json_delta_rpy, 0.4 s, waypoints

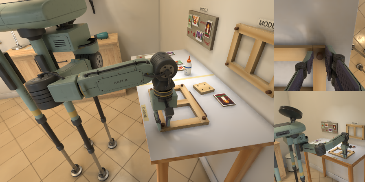R 608 -288 36, 1 1 -100, -97 -23 -1, 24. Base. Camera 598 -685 478, -16 80 -58, 99 12 -10

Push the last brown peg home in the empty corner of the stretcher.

{"arm": {"position": {"x": 0.0, "y": 0.0, "z": 14.0}, "rotation": {"roll": -0.1, "pitch": 0.1, "yaw": 0.0}}}
